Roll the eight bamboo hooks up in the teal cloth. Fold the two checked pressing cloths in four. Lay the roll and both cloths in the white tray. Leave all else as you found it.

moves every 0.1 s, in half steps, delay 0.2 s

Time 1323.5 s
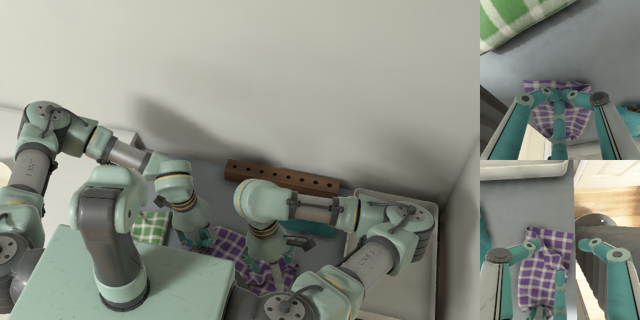C549 R516778411519598489423508436069t500458647i536521646m463521646e572721400 L476794440526596493503506600001t500510643i507497642m493495642e397710452

R468498501497534488500t500498500e460482540 L498498498495500478500
R472504503498528490500 L498498500497500484500
R472510503498522492500 L498498498
R474520505500516494500
R476528503500514494500
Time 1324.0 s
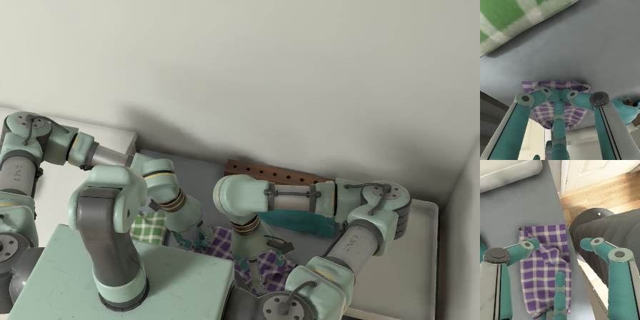C549 R509779411524596483412514454073t500455647i538522646m462522646e564717408 L476794440539592491504508600001t500510643i507497642m494495642e388714450

R482532503500514496500
R486532501498512496500
R492530500498510496500
R496526498
R500522498
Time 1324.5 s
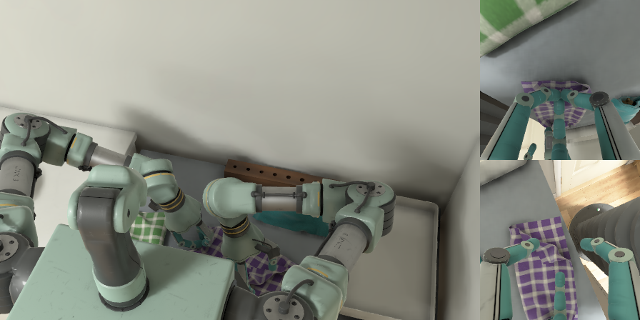C549 R506786412525595480409516463073t500455647i538522646m461522646e559721410 L476794440539592491504508600001t500510643i507497642m494495642e388715450

R500518498
R500518498
R500514498
R500510498
Re502516492
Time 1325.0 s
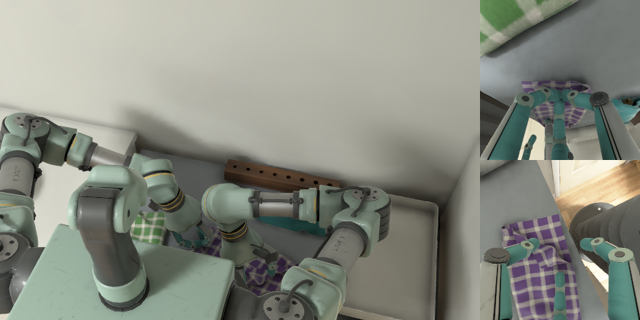C549 R506790412526594479408517464073t500455647i538522646m461522646e558725409 L476794440539592491504508600001t500510643i507497642m494495642e388715450

hold
hold
hold
hold
R506496496
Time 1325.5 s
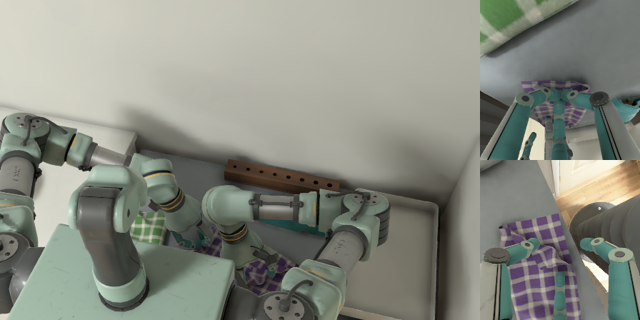C549 R506791412526594479408517464073t500455647i538522646m461522646e558727408 L476794440539592491504508600001t500510643i507497642m494495642e388715450

R512496495
R516496495
R518496493
R518496493
R518496493
R518498493
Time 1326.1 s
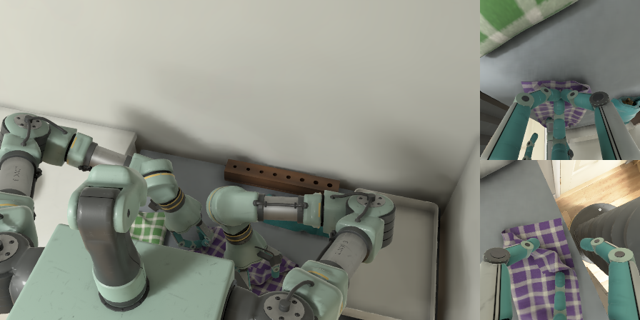C549 R509791411526594479408517464073t500455647i538522646m461522646e561726407 L476794440539592491504508600001t500510643i507497642m494495642e388715450

R518498493
R518498491
R518498491
R518498491
R518498491
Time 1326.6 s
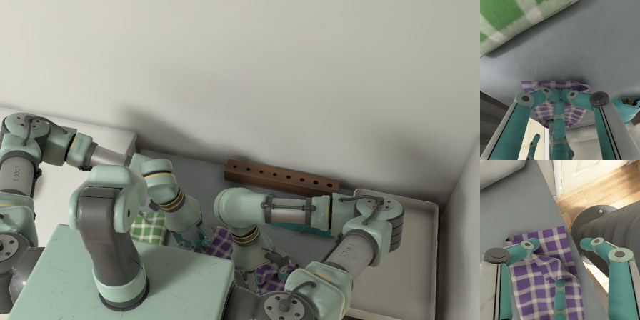C549 R513791410526594479408517464073t500455647i538522646m461522646e565726404 L476794440539592491504508600001t500510643i507497642m494495642e388715450

R519496489
R519496489
R519498489
R519498489
R519498487
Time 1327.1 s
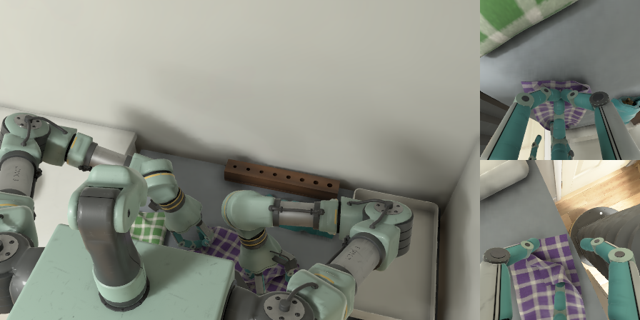C549 R516790408526594479408517464073t500455647i538522646m461522646e568725402 L476794440539592491504508600001t500510643i507497642m494495642e388715450

R517498487
hold
hold
hold
hold
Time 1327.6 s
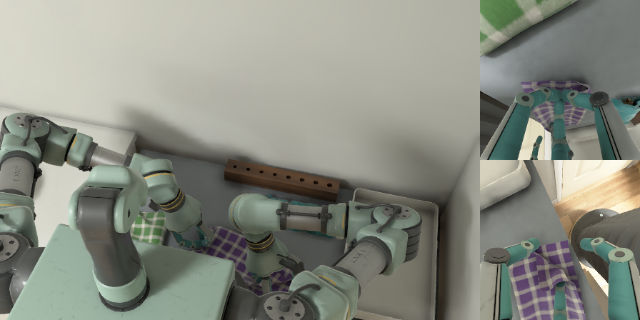C549 R520791406526594479408517464073t500455647i538522646m461522646e571725399 L476794440539592491504508600001t500510643i507497642m494495642e388715450

R506496494
R512496491
R517496487
R517498487
R519498487
R519498487e517508479
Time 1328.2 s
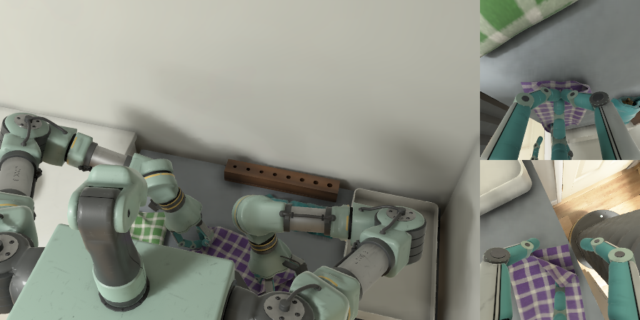C549 R522790405526594479408517464073t500455647i538522646m461522646e573725397 L476794440539592491504508600001t500510643i507497642m494495642e388715450

R517498487
R517498487
R517498487
R517498487
R517498487
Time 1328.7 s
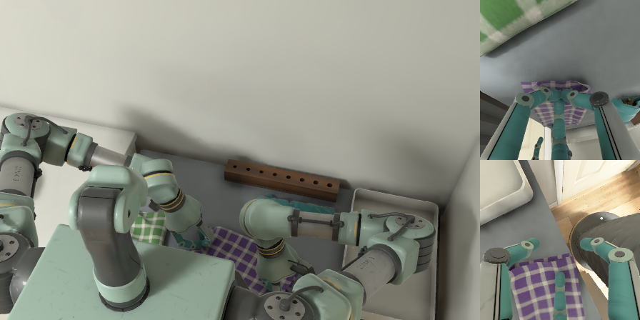C549 R526790403526594479408517464073t500455647i538522646m461522646e576725393 L476794440539592491504508600001t500510643i507497642m494495642e388715450

R517496487
R517496487
R517496485
R517498485
R517498485
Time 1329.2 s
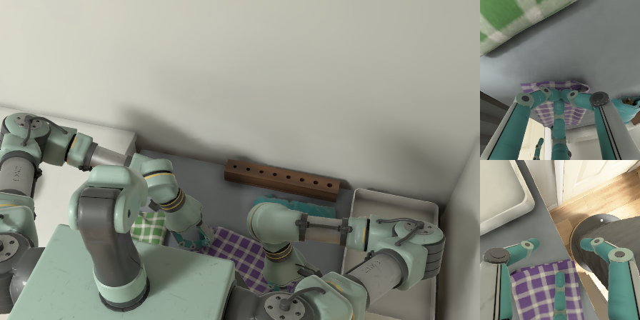C549 R530790400526594479408517464074t500455647i538522646m461522646e580725390 L476794440539592491504508600001t500510643i507497642m494495642e388715450

R517498487
R515496487
R513496489
R511496488
R508492490
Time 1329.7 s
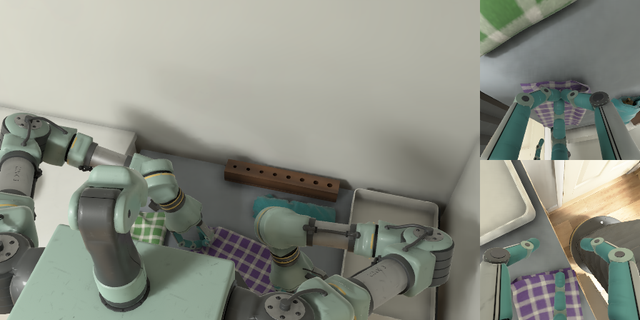C549 R533790397526594479408517464074t500455647i538522646m461522646e583724386 L476794440539592491504508600001t500510643i507497642m494495642e388715450

R506486492
R506476494
R506468494
R504460496
R502458496
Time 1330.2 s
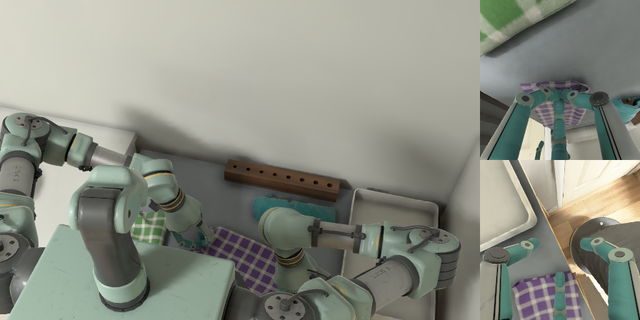C549 R535787396526594479408517464074t500455647i538522646m461522646e584722385 L476794440539592491504508600001t500510643i507497642m494495642e388715450

R500468498
hold
R498492498
hold
hold
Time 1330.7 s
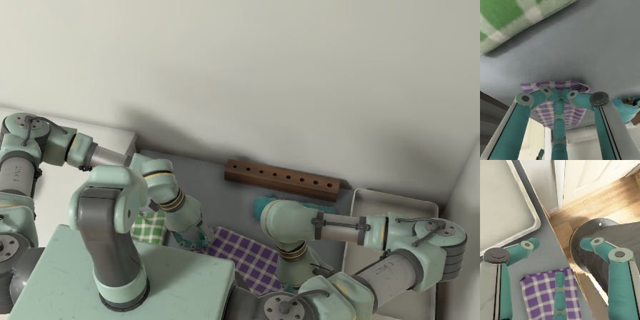C549 R535782396526594479408517464074t500455647i538522646m461522646e585717386 L476794440539592491504508600001t500510643i507497642m494495642e388715450

R498492504502494502500t500501500i499499500m501499500 L502490496502500508500
R495486512504490506500i500499500m500499500 L506484494503500516500
R495482518504486506500t500505499i494496499m506496499 L510480490507500524500
R495482520504484508500t500503500i498499500m503499500 L512480491507500526500
R495484520504484506500t500507499i492496499m508496499e500506498 L512484491507500528500
R493482520504484506500t500500501i500501501m500500501 L512488491507500528500
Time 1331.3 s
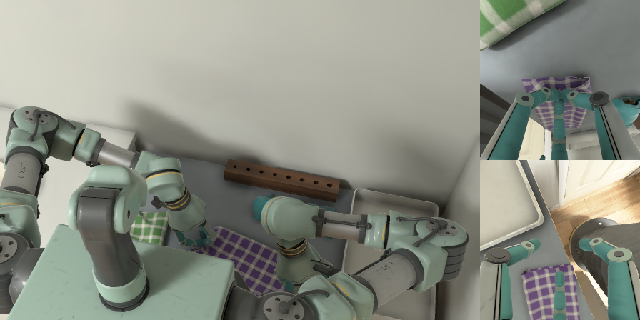C549 R534780399524596483411515458066t500459646i535520646m465520646e586716386 L478791439529595493504506600001t500510643i507497642m494495642e395710452

R491482520504484506500t500500501i500500501 L512492491509500526500
R491482520504484508500t500499501m499501501 L510496490509500526500
R493482520504484508500t500501500 L510498490511500525500
R493482518504484508500i499500500 L513498489511500525500
R493482518504484506500t500505499i494497499m505497499 L513498489511500525500
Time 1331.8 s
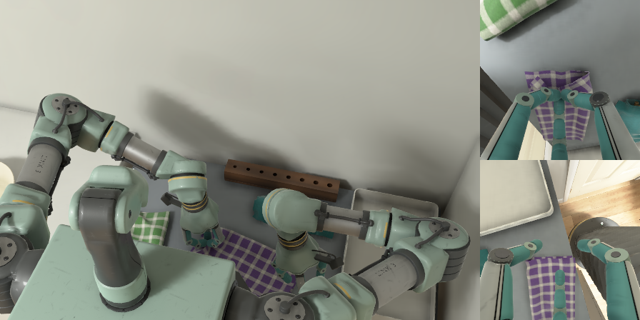C549 R533777403520597488415511448064t500460647i534520647m466520647e586717385 L480790438510599498503501600001t500510643i507497642m494495642e411704453

R493482520504484506500t500503500i497498500m502498500 L511500488509500526500
R493482520504484506500t500506498i493496498m507495498 L508500490509500526500
R493482522504484506500t500501500i500499500m500499500 L506502494509500524500
R491482520504484506500m500500501 L502502496507500516500
R491482520504484506500i501500501m499501501 L500504496
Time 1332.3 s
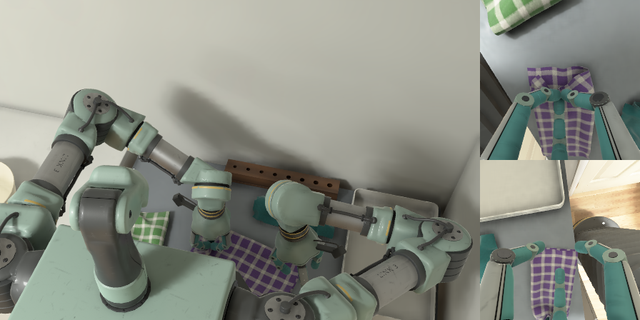C549 R532774408517598492421509439051t500466646i529517646m471516646e586716385 L482791436492600505503495600001t500510643i507497642m494495642e426700452

R491482520504484506500t500503499i495498499m505498499 L498508498
R491482520504484506500t500502500i498499500m502499500 L498510498
R493482520504484508500t500505499i494497498m507496498 L498514498
R493484518504486508500t500500501i501501501m499501501 L498514498
R495486514502490504500 L498510498t500482489
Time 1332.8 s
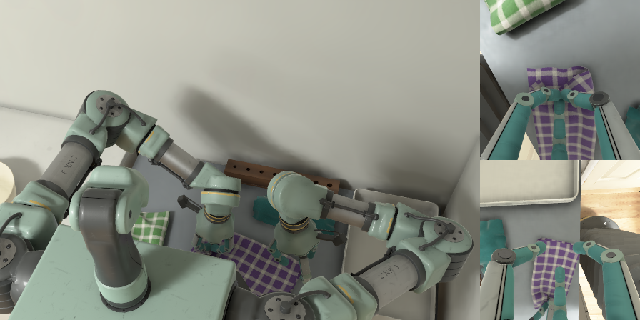C549 R531771413512599496429506430045t500468646i526515645m474515646e586716385 L482793436488599507503493600001t500510643i507497642m494495642e430701451

R496492506502494502500m497502501
R496494502
hold
hold
hold
hold
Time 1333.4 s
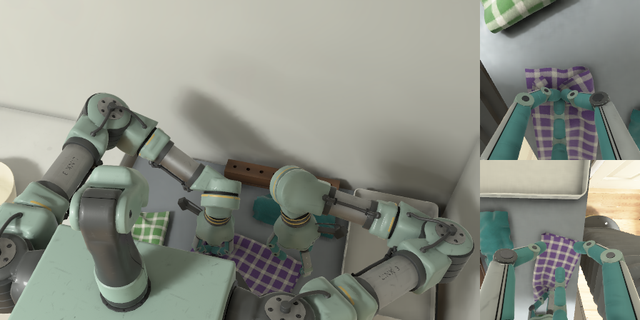C549 R530770414511599498432506427050t500467647i528517647m472517647e586716385 L482795436488599507503493600001t500510643i507497642m494495642e430702451

hold
L496498500
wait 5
L498500498
hold
hold
L496498500
L494498502
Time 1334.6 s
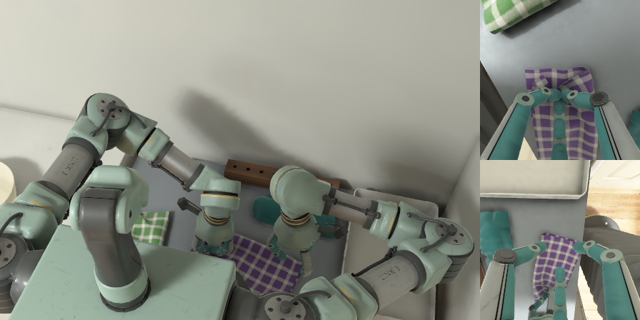C549 R530770414511599498432506427050t500467647i528517647m472517647e586716385 L482795436488599507503493600001t500510643i507497642m494495642e430702451

L492498502
L492498502t500483490i479511484m520513484
L492500502t500486492i482509487m517511487
L492500502t500487493i484509489m516511489
L492500502t500492496i489506493m511508493
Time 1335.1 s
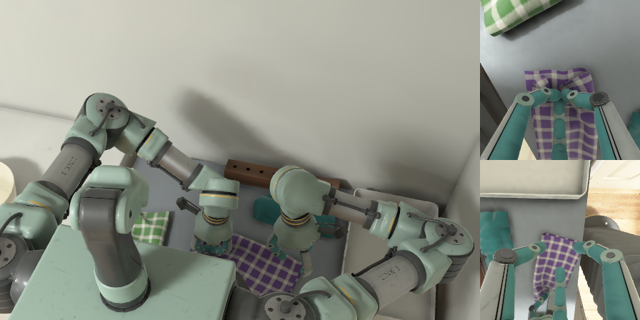C549 R530770414511599498432506427050t500467647i528517647m472517647e586716385 L481795437488599507503493600001t500510643i507497642m493495642e429702451

L492500502t500502500i501499500m499501500
L492500502t500509503i509494504m490496504
L492500502t500510503i511492504m488494504
L492498502t500510503i511492504m488493504
L492498502t500505501i506496501m490494503
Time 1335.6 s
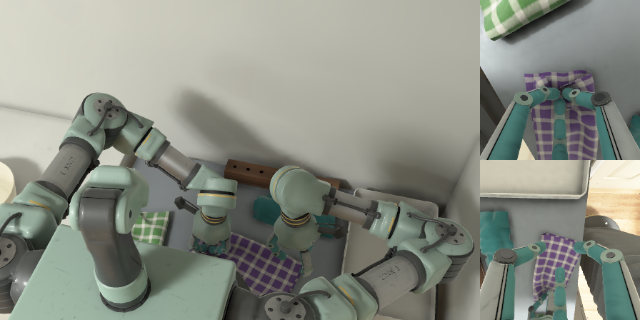C549 R530770414511599498432506427050t500467647i528517647m472517647e586716385 L479795437488599507503493600018t500519646i516492646m487493644e428703451

L492500502t500504500i504497500m488493503
L494500502t500503500i503498500m488493503
L494500502t500504500i504498500m486492503
L494500502t500504500i504498500m486492503
L494500502t500504500i504498500m484491503
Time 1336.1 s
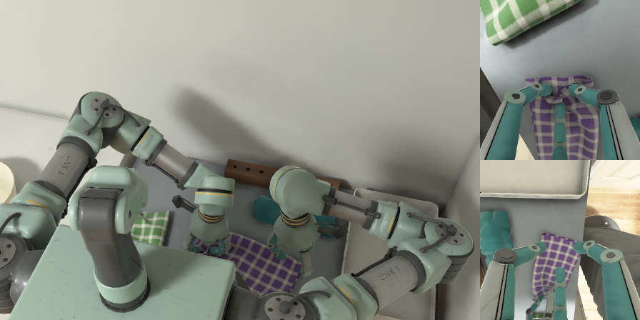C549 R530770414511599498432506427050t500467647i528517647m472517647e586716385 L478795438489599507503493600032t500525647i522488647m481489645e426702451

L494500500t500504500i503498500m484491503
L494500500t500504500i504498500m484491502
L492500500t500504500i504498500m484492502
L492500502t500504500i504498500m485492502
hold
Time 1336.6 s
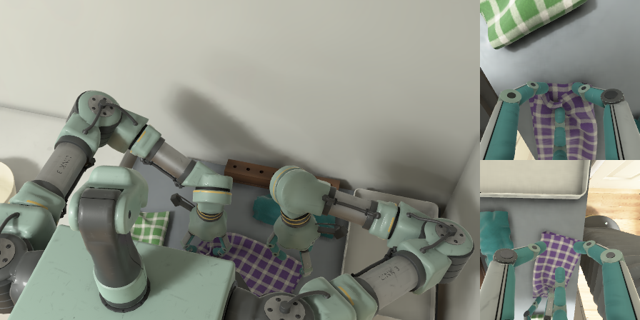C549 R530770414511599498432506427050t500467647i528517647m472517647e586716385 L477794439489599507503493600051t500532647i528484647m469482646e425702452

L494500500
Lm492496502
Lm494497502
Lm496498502
Lm498498502
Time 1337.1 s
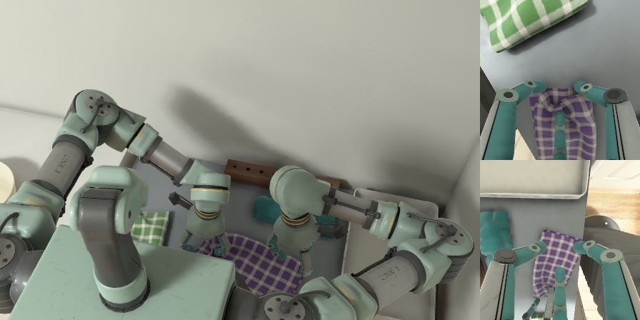C549 R530770414511599498432506427050t500467647i528517647m472517647e586716385 L477794439489599507503494600056t500534647i530483647m465480647e424701452

Lm499499502
Lm499499502
Lm500500502
L498504498t500499500i499500500m505502500
L498504496t500495499i494503498m507504498
L500504496t500498500i498501500m505503499
Lt500495499i493504499m508505498
L502500496t500489496i487508495m515508495
L502502496t500481493i478513489m523513490
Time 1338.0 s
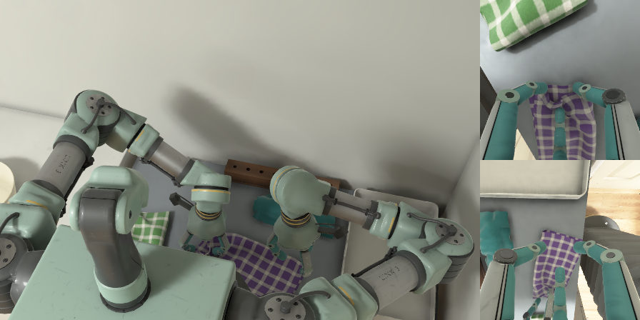C549 R530770414511599498432506427050t500467647i528517647m472517647e586716385 L477794439489599507503494600047t500531646i526485646m472484646e425701452

L502502496500500498500t500486495i483510492m517510492
L498504498496500494500t500495500i495503499m505503499
L496504498494500490500t500502503i503498505m497498504
L494506500493500488500t500503503i506496505m495497505
L496506500493500486500t500512504i514491506m487492506
